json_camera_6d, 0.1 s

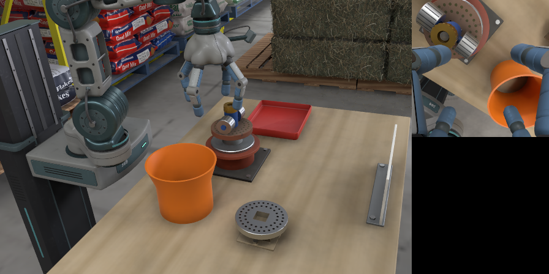R 16 -89 960, 8 87 48, -52 45 -73, 101, tips 0 -60 158, 62 0 158, 0 60 157, -63 0 158. Base. Camera 605, -8 -87 -48
{"arm": {"position": [0.016, -0.089, 0.960], "rotation": [0.852, 0.190, -0.487, -0.517, 0.451, -0.728], "gripper": 0.101, "thumb": [0.000, -0.060, 0.158], "index": [0.062, 0.000, 0.158], "middle": [0.000, 0.060, 0.157], "ring": [-0.063, 0.000, 0.158]}, "base": [0.000, 0.000, 0.000]}

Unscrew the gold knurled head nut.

{"arm": {"position": [0.036, -0.115, 0.981], "rotation": [0.676, 0.311, -0.668, -0.732, 0.382, -0.563], "gripper": 0.079, "thumb": [0.000, -0.048, 0.158], "index": [0.050, 0.000, 0.158], "middle": [0.000, 0.048, 0.157], "ring": [-0.051, 0.000, 0.158]}, "base": [0.000, 0.000, 0.000]}
